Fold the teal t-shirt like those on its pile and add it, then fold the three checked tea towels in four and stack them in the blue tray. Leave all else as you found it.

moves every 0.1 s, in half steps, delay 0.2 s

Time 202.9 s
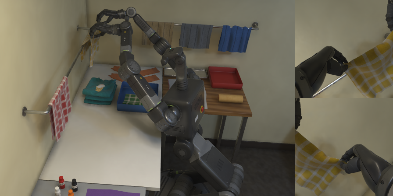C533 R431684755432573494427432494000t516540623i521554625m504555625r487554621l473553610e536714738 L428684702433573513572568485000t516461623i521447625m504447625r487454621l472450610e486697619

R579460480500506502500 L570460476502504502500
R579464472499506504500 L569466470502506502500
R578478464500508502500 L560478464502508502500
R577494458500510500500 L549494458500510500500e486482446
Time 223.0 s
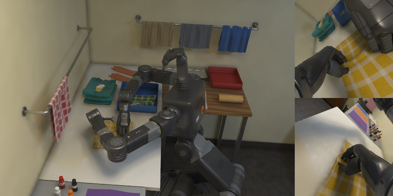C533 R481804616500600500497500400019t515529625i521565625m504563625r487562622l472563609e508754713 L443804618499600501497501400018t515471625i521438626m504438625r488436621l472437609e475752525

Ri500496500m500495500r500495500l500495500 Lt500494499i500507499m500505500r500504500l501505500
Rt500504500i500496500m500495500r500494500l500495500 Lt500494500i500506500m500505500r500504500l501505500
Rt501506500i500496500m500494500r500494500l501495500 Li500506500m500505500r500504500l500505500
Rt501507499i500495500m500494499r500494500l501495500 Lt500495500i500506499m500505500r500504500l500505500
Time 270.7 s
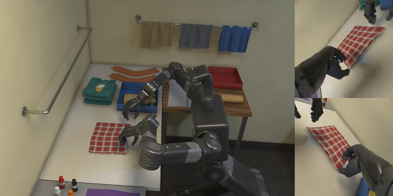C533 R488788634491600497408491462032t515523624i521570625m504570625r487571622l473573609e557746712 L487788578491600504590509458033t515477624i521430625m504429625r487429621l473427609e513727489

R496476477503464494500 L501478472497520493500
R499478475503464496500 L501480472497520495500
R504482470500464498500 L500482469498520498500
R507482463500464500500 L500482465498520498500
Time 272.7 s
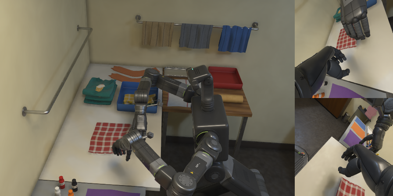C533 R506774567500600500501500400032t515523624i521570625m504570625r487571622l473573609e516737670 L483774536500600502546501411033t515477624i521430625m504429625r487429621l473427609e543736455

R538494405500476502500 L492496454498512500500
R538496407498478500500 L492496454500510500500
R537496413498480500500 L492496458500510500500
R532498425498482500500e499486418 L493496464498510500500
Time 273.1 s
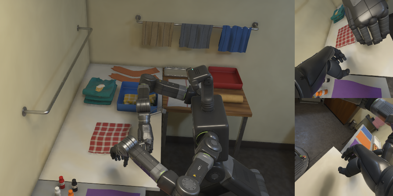C533 R513773548500600500518500402032t515523624i521570625m504570625r487571622l473573609e510735650 L482773525500600501538501408033t515477624i521430625m504429625r487429621l473427609e546738453

R528498438500484502500e506470434 L495496471498508500500e504496499
R521496453500488502500e510466449 L498496479498506500500
R513496474e506484469 L498496487
R506498491e503494486 L501498496500502500500
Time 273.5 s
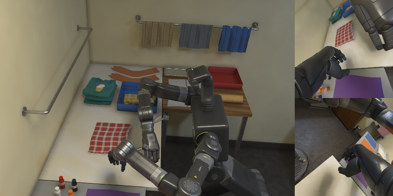C533 R519773533500600500530500405032t515523624i521570625m504570625r487571622l473573609e510733634 L480773518500600500533500405033t515477624i521430625m504429625r487429621l473427609e547739452

hold
hold
hold
hold
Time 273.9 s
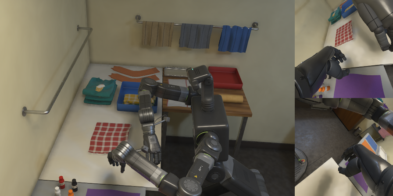C533 R520773530500600500532500405032t515523624i521570625m504570625r487571622l473573609e511730630 L480773517500600501531500405033t515477624i521430625m504429625r487429621l473427609e548739452

hold
R503498507 L503496505
hold
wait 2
L502498502
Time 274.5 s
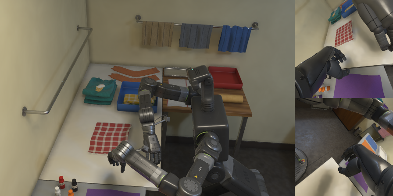C533 R520773531500600500531500405032t515523624i521570625m504570625r487571622l473573609e511730630 L480773517500600500531500405033t515477624i521430625m504429625r487429621l473427609e548739452

hold
B502498496
B509491486
B520481471
B529470456
B537461443
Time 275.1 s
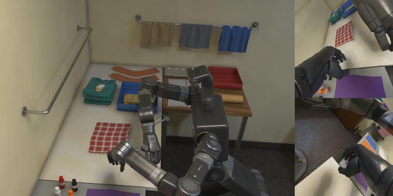C533 R519773532500600500530501405032t515523624i521570625m504570625r487571622l473573609e510730633 L478773519500600501530501405033t515477624i521430625m504429625r487429621l473427609e545739454

B542455435
B543454432
B542454433
R507496495 B539458438
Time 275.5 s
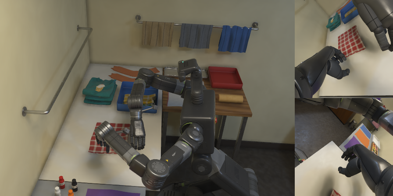C533 R499773562500600500515500401032t515523624i521570625m504570625r487571622l472573609e506731663 L457773556500600500515500401033t515477624i521430625m504429625r487429621l473427609e513739480

B534464447
B527473458
B518482473
B507493488
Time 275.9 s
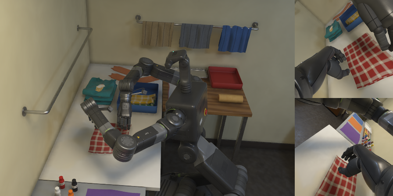C533 R484773596500600500499500400032t515523624i521570625m504570625r487571622l472573609e508730696 L442773596501600500499500400033t515477624i521430625m504429625r487429621l473427609e483739516

hold
hold
hold
hold
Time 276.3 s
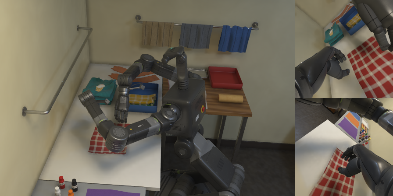C533 R480773611500600500492500400032t515523624i521570625m504570625r487571622l472573609e510730705 L437773614500600500492500400033t515477624i521430625m504429625r487429621l473427609e476739526

hold
hold
hold
R502500498t500499500m500501500r500501500l500501500 L504500499i500499500r500499500l500499500
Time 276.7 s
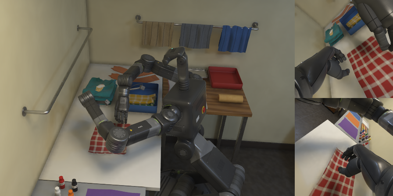C533 R480773609500600500493500400032t515523624i521570625m504570625r487571622l472573609e510731705 L437773612500600500493500400033t515477624i521430625m504429625r487429621l473427609e475739527

R500516502t500496500i500504500m500504500r500504500l500504500 L504516499t500504500i500496500m500496500r500496500l500496500
R495534503500498500500 L506534499500498500500
R491554502 L507552495500496500500
R492566500500496500500 L509564494500496500500
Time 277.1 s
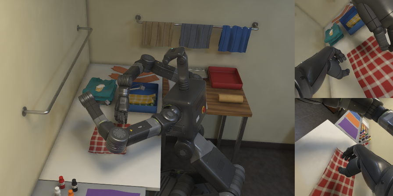C533 R480774609500600500493500400033t515523624i521571625m504571625r487572622l472574609e509731705 L438774612500600500493500400034t515477624i521429625m504429625r487428621l473426609e476739526

R494576499500496500500e491544494 L507576493500496502500
R496582499500494500500e493544495 L507582497500496502500
R498584502 L504584499
R502582502e496558499 L504580501
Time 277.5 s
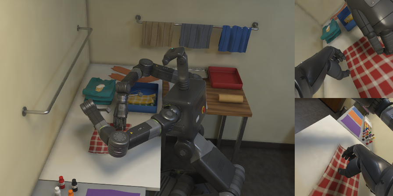C533 R478787610500600500495500400039t515520624i521574625m504574625r487575622l472577609e508739705 L439787611500600500495500400040t515481624i521426625m504426625r487425621l473424609e478743524

R504558501e498552500 L504558501
R504530501e498538498 L502528500
R502510500 L502510500
R504508501 L502506500
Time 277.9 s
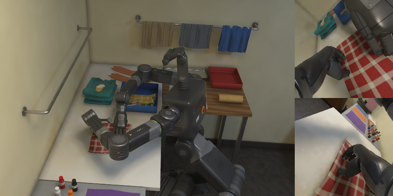C533 R477803610501600500497500400039t515520624i521574625m504574625r487575622l472577609e507749705 L439803611500600500496500400040t515481624i521426625m504426625r487425621l473424609e478747523

L502504502
hold
hold
L502500500
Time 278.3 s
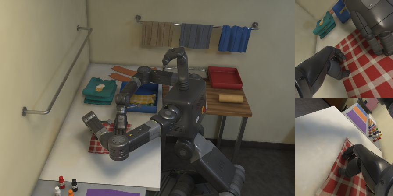C533 R477805610500600500497500400039t515519624i521574625m504574625r487575622l472577609e507752705 L439804611500600500496500400040t515481624i521426625m504426625r487425621l473424609e478748523

Rt501500500m500501500
Rt500506500i500496500m500496500r500495500l500494500 Lt500494500i500505500m500504500r500505500l500505500
hold
R502500500i500496500r500495500l500494500 Li500505500m500504500r500505500l500505500
Rt500505500i500496500m500496500r500495500l500495500 Lt500495500i500505500m500504500r500505500l500505500
Ri500496500m500496500r500495500l500495500 Lt500496500i500505500m500504500r500505500l500505500
Rt500504500i500496500m500496500r500494500l500495500 Lt500496500i500505500m500504500r500505500l500505500
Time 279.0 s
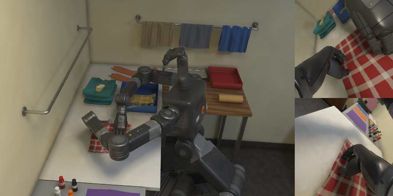C533 R477805610500600500497500400032t515524624i521571625m504570625r487570622l472571609e507752705 L439804611500600500496500400032t515476624i521430625m504430625r487430621l473428609e478748523

Rt500505500i500496500m500496500r500494500l500495500 Lt500496500i500505500m500504500r500505500l500505500
Rt500505500i500496500m500496500r500494500l500495500 Lt500495500i500505500m500504500r500505500l500505500
Rt500505500i500495500m500496500r500494500l500495500 Lt500495500i500506500m500504500r500505500l500505500
Rt501505500i500495500m500496500r500494500l500495500 Lt500495500i500506500m500504500r500505500l500505500
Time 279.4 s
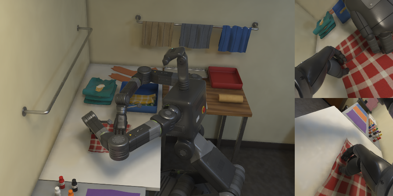C533 R477805610500600500497500400024t515527625i521567625m504566625r487564622l472565609e507752705 L439804611500600500496500400023t515473624i521435626m504434625r487436622l472434609e478748523

Rt501506500i500495500m500496500r500494500l500495500 Lt500495500i500506500m500504501r500505500l500505500
Rt500506500i500495500m500496500r500494500l500495500 Lt500495500i500506500m500504501r500505500l500505500
Rt500506500i500495500m500495500r500494500l500495500 Lt500495500i500506500m500505500r500505500l500505500
Rt500506499i500494500m500495500r500494500l501495500 Lt500495500i500507500m500506500r500505500l500505500
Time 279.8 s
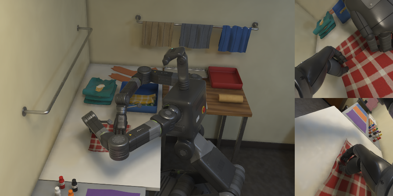C533 R477804610500600500497500400014t515532625i521561625m504561625r487556622l472559609e507752705 L439804611500600500496500400012t515467625i521442626m504439625r487442622l472440609e478748523

Rt500507499i500494500m500495500r500494499l501495500 Lt500494500i500508499m500506500r500505500l500505500
Rt500507499i500493499m500495500l500495500 Lt500492499i500508498m500506500r500505500l500505500
Rt500502499i500492499m500495500l500496500 Lt500496499m500507499r500505500l501505500
R502504502i500492498m500494499 Li499503499m500507499
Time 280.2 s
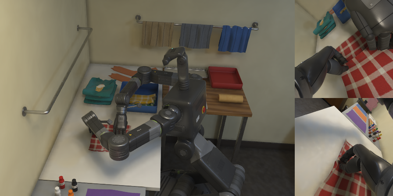C533 R477804609500600500497500400006t515535625i521557626m504556626r487550622l472553609e507752704 L439804611500600500496500400005t515465626i521446627m504444626r487448622l472447609e478748523

Ri500492498m500494499 Lt500492498i499504499m500502499
Ri499496499m500494499 Lt501483495i499508497m500503498
Rt501508498i499496499m500499499 Lt502474491i499512495m501505496
Rt502517495i498492497m500497498 Lt502470488i498515494m501507496
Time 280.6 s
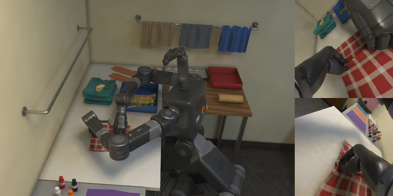C533 R477804609500600500497500400002t514534625i522551626m504552626r487547621l472549609e507752704 L439804611499600500496500400002t515466626i521449626m504449626r487453622l473451609e478748523

Rt503526491i499488495m500495497 L502504500
Rt504527490i499487495m500494497
L502504500i501515494
Rt503526490i497486494m501493497
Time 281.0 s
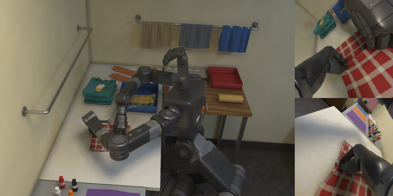C533 R477804609500600500497500400000t514535625i521550626m504551626r487547621l472549609e507752705 L439804611500600500496500400000t514464626i519449626m504449625r487453622l473452609e478748523

hold
Rt503526490
Ri494491496 Lt502471488
hold
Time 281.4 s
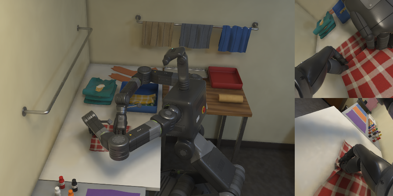C533 R477804609500600500497500400000t514537625i526546624m504550625r487547621l472549609e507752705 L439804611499600500496500400000t516464626i523450626m505449625r487453622l473452609e478748523

hold
Ri496488495
hold
Rm501492496
hold
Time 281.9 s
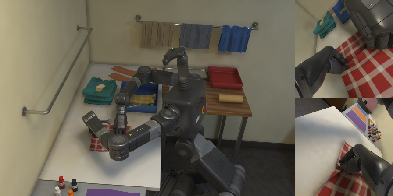C533 R477804609500600500497500400000t512538624i522548625m504551626r487547621l472549609e507752705 L439804611499600500496500400000t516464626i523450626m505449625r487453622l473452609e478748523

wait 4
R504498503 L502496500
R504488503 L502488500
R504478501 L502478500
R504468501 L504468501
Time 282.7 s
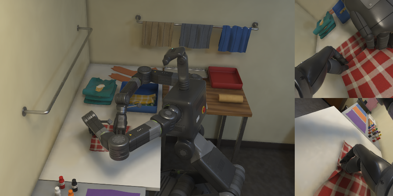C533 R477804610500600500497500400000t510538624i518549625m504552626r487547621l472549609e507752705 L439804611499600500496500400000t516464626i523450626m505449625r487453622l473452609e478748523

R506464501 L504462501
R506460501 L502460500e500484502
R504462501 L500462502
R502462500 L500462502
